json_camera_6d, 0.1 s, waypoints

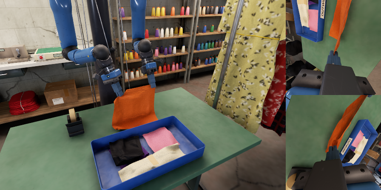R -120 -6 818, 36 89 28, 84 -18 -51, 2. L 55 -52 882, 20 98 6, -37 2 93, 2. Base. Camera 548, -1 -87 -49
{"right": {"position": [-0.120, -0.006, 0.818], "rotation": [0.399, -0.424, 0.813, 0.842, -0.182, -0.508], "gripper": 0.002}, "left": {"position": [0.055, -0.052, 0.882], "rotation": [-0.907, 0.212, -0.363, -0.368, 0.017, 0.930], "gripper": 0.002}, "base": [0.000, 0.000, 0.000]}

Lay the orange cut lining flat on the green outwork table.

{"right": {"position": [-0.126, -0.003, 0.835], "rotation": [0.353, -0.411, 0.840, 0.870, -0.186, -0.457], "gripper": 0.004}, "left": {"position": [0.050, -0.049, 0.899], "rotation": [-0.908, 0.208, -0.363, -0.367, 0.022, 0.930], "gripper": 0.003}, "base": [0.000, 0.000, 0.000]}
